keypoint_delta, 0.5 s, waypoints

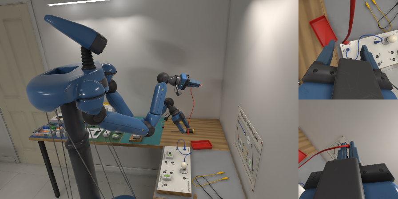R 280 347 1114, 95 25 17, 30 -83 -47, 10. L 219 692 1163, 49 80 -34, -56 0 -83, 70. Base. Camera 888, -2 36 93, 100 6 0

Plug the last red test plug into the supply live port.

R499500500504491496498508505 L509518498513494507499493485 B500500500
